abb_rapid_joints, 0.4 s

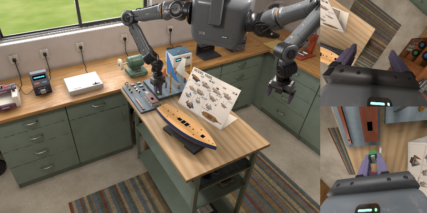R joints 28 79 -101 124 -23 -42 47, 123 -347 158, 0 0 -100, -88 48 0, 21. L joints -23 130 0 128 -62 26 124, 266 427 459, -34 5 -94, 21 98 -3, 94. Torso joints 774. Base. Camera 1525 402 1237, -71 -37 -61, -46 89 0
T_ROB_R: MoveAbsJ [28.1,79.2,-101.3,124.1,-22.6,-41.7,46.6], vmax, fine, tool0;
T_ROB_R: g_MoveTo 20.8;
T_ROB_L: MoveAbsJ [-23.5,130.0,-0.1,128.2,-62.0,26.1,124.0], vmax, fine, tool0;
T_ROB_L: g_MoveTo 94.0;
Set_torso [773.6];
Set_base [0.0,0.0,0.0];

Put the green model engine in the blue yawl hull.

T_ROB_R: MoveAbsJ [37.4,64.6,-96.8,126.0,-49.5,-47.8,70.3], vmax, fine, tool0;
T_ROB_R: g_MoveTo 0.2;
T_ROB_L: MoveAbsJ [-23.5,129.9,-0.2,128.1,-62.0,26.0,124.0], vmax, fine, tool0;
Set_base [0.0,-0.2,0.0];
